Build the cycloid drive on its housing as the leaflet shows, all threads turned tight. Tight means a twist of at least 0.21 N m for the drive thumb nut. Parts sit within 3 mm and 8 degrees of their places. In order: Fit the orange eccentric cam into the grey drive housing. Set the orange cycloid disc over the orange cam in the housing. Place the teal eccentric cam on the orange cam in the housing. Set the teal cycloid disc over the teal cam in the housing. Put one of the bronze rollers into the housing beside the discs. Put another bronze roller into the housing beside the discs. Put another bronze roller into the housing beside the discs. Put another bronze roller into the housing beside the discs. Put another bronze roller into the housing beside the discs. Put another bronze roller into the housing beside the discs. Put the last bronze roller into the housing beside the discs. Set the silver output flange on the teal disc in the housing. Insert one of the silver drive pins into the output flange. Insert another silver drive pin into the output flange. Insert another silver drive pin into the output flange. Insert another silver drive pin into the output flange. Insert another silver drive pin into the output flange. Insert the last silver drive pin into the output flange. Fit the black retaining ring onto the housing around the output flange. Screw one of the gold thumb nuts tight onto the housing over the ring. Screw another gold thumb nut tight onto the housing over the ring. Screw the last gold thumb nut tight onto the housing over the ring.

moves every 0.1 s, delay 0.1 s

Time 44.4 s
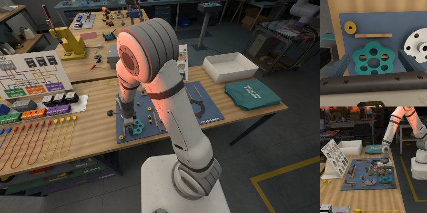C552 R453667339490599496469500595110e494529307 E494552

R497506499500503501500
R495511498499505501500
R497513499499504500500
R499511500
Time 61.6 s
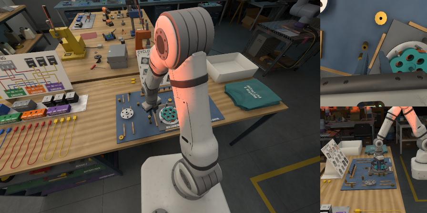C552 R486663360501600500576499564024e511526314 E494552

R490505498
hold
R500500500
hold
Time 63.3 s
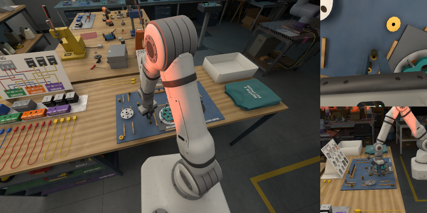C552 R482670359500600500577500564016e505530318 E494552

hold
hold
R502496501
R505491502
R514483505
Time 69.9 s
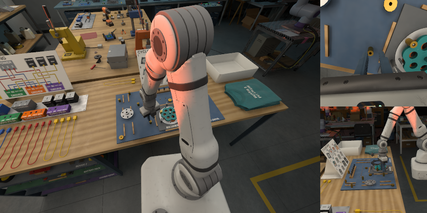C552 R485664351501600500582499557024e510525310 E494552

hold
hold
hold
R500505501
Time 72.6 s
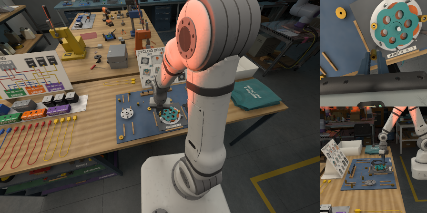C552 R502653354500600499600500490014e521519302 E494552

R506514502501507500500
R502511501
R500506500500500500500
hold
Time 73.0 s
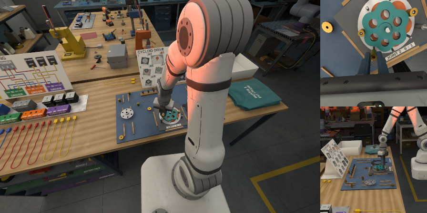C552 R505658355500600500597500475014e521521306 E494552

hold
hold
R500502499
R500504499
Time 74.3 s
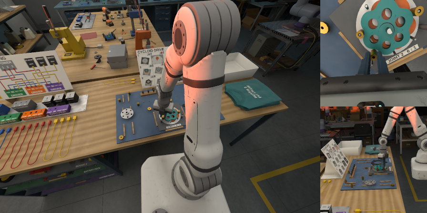C552 R505663354500600500597499475014e520523310 E494552

R500509499
R500507499
hold
hold
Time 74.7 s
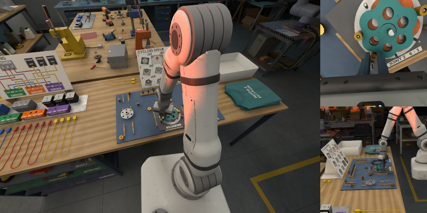C552 R505667354500600500597500475014e519525314 E494552

R499501500500500500510
hold
hold
hold
hold
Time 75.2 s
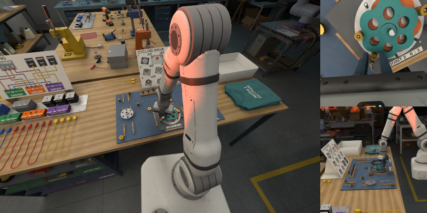C552 R505667354500600500597500475024e519525314 E494552

hold
R500496500
R500492500
R500489500
R498489501
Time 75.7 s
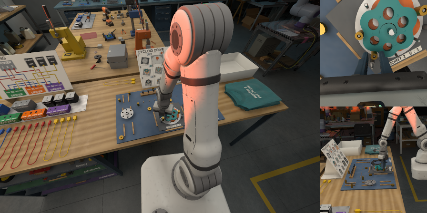C552 R505665354500600500597500475024e519524313 E494552

R490492507
R481496514500499500500
R469499523
R459499531500498500500
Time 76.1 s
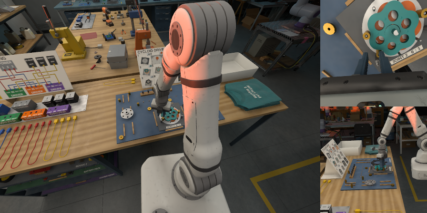C552 R501662357500600500597500476024e518524312 E494552

R454500534500498500500
R453500535500498500500
R452500535500498501500
R453500535500498501500
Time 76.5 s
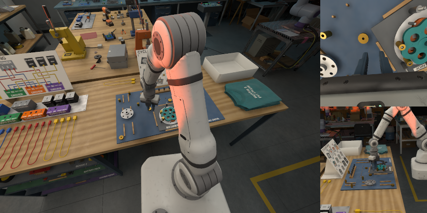C552 R482662371501600500598499478024e508530319 E494552

R456503532500498500500
R462506528
R472506520501499501500
R484505513501499501500
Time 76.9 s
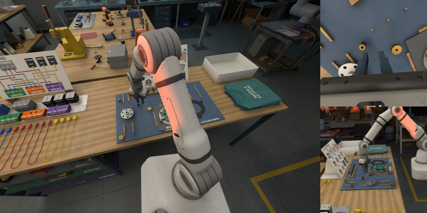C552 R464663385501600499598498481024e498540328 E494552

R493503505
hold
R500500500
R501499500
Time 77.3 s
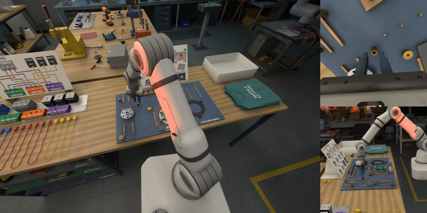C552 R459665388501600500598499482024e496543330 E494552

hold
hold
R501506500
R501511500
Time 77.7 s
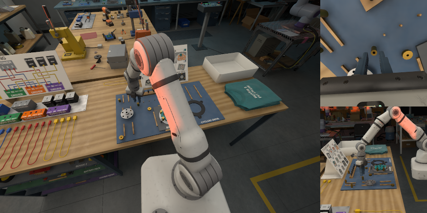C552 R459665388501600500598499482024e496543330 E494552

R501513500
R500510500
R500506499
hold
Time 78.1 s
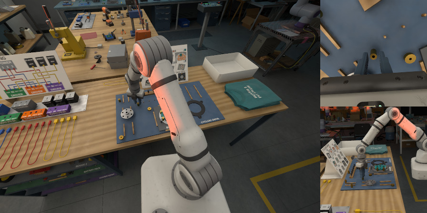C552 R459670388501600500598499482024e495545332 E494552

hold
hold
R500500500500500500476
hold
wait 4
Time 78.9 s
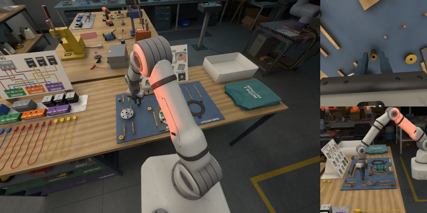C552 R459670388501600500598499482024e494546332 E494552

hold
hold
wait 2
R502495500
R507489499
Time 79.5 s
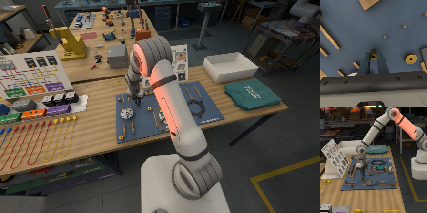C552 R460670388501600500598499482015e495546332 E494552

R518479497
R531470495
R545466493
R555469491
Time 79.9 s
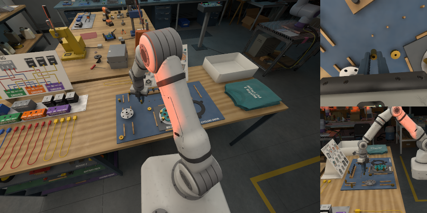C552 R469660387500600500598500482015e500539328 E494552

R559479491
R560489491
R560496491
R560499491
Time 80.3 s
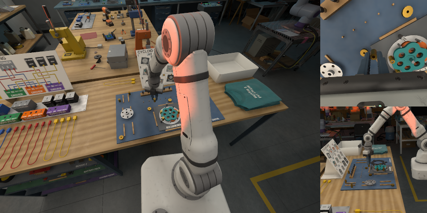C552 R494653383500600500598500482015e515529320 E494552

R558501491
R554504492
R543509494
R530513496
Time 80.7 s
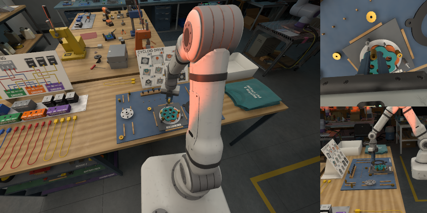C552 R518654380500600500598500482015e526526317 E494552

R516513498
R506511499
R501506499
hold
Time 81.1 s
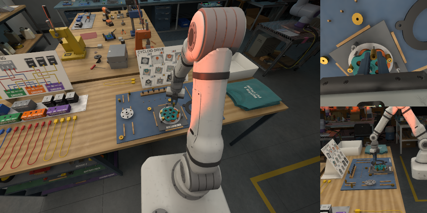C552 R524659378500600500598500482015e529527320 E494552

hold
R500501500
R500503501
R500504501
R500504500
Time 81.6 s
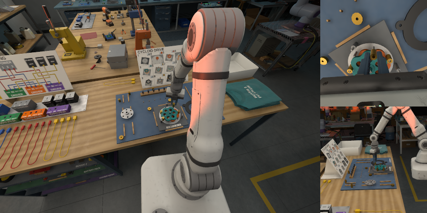C552 R524659379500600500598500482015e529527321 E494552

R500503500
R500502500
hold
hold
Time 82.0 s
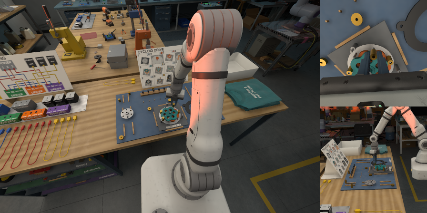C552 R524661379500600500598500482015e529528322 E494552

hold
R500504500
R500508500
R500511500
R500511500
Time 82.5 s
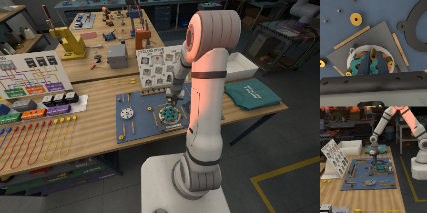C552 R524663379500600500598500482015e529529323 E494552

R500509500
R500506500
R500503500
hold
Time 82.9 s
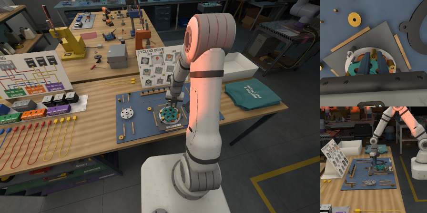C552 R524667379500600500598500482015e529531326 E494552

hold
R500501500500500500510
R500501500500500500509
hold
hold
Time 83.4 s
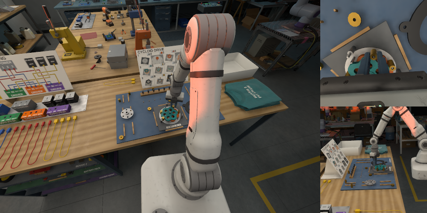C552 R524667379500600500598500482020e529531326 E494552

hold
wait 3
R500496500
R500491500
R498485502
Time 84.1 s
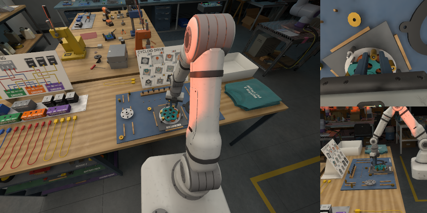C552 R524666379500600500598500482024e529531326 E494552

R496481505500499500500
R489482514500496500500
R482487524500494500500
R474494534500492500500
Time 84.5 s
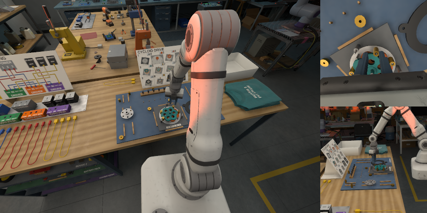C552 R521659382500600500599500484024e528529323 E494552

R469498541500490500500
R467500544500489500500
R467500545500489500500
R467500545500489500500
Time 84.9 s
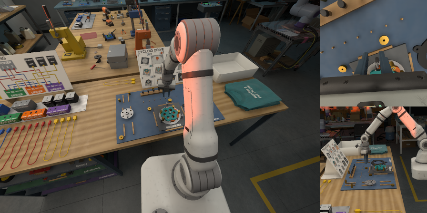C552 R509658398501600500600499498024e522535331 E494552

R466500545500489500500
R467503544501489501500
R468508542501489501500
R474512535501491500500
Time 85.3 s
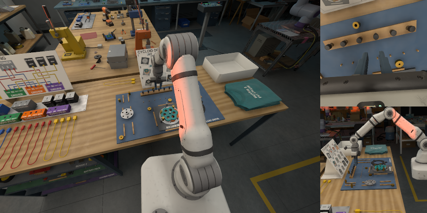C552 R495659417501600499599499515024e514548343 E494552

R480515527501494500500
R488512516501496500500
R495508507
R499504502
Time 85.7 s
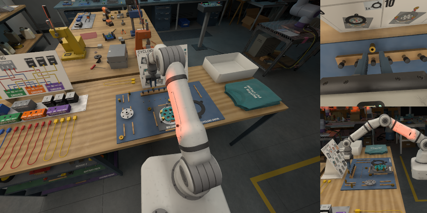C552 R486664429501600500597499525024e509561351 E494552

R500501500500500501500
hold
hold
hold
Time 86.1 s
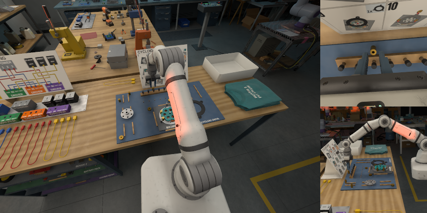C552 R485665430500600500597500525024e509562351 E494552

hold
R500506501
R499511501
R499513501
R500510500
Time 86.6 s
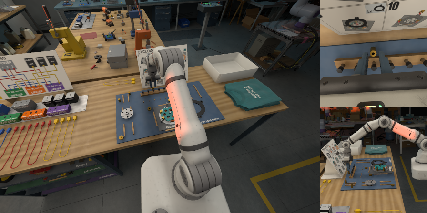C552 R485668430500600500597500525024e509563352 E494552

R500506500
R500502500
hold
hold
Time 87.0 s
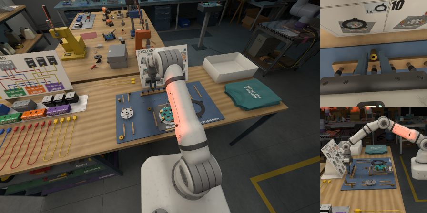C552 R485671430500600500597500525024e509565353 E494552

hold
hold
R500500500500500500476
hold
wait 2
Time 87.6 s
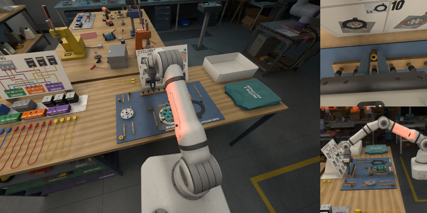C552 R485671430500600500597500525015e508565353 E494552

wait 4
R500495500
R500490500
R500480499
R502473497
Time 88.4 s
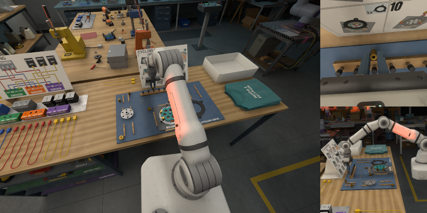C552 R485669430500600500597500525014e509564353 E494552

R506468490
R511469481
R518477469500499500500
R524487459
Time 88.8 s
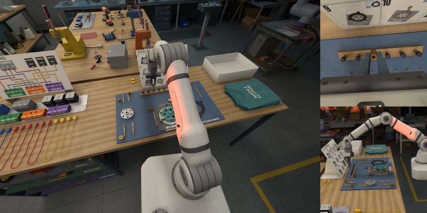C552 R487657426500600500597500525014e511554347 E494552

R528494453499499499500
R529498450499499499500
R529500450499499500500
R529499450500499500500
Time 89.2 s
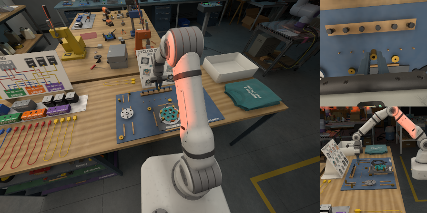C552 R499653407500600500596500527014e517539334 E494552

R529499450
R529500450499499500500
R529500450499498500500
R530500451
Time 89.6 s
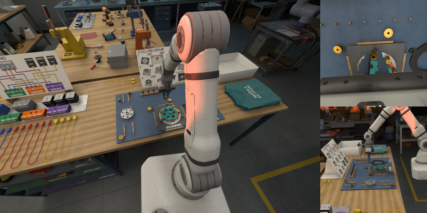C552 R511653386500600500596500528014e524528321 E494552

R529501450499499499500
R528504452499499499500
R524509459
R519513468500499500500
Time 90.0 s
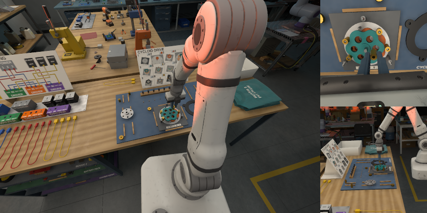C552 R524654365500600500595500530014e530521308 E494552

R512512480
R506509490
R502505497
hold
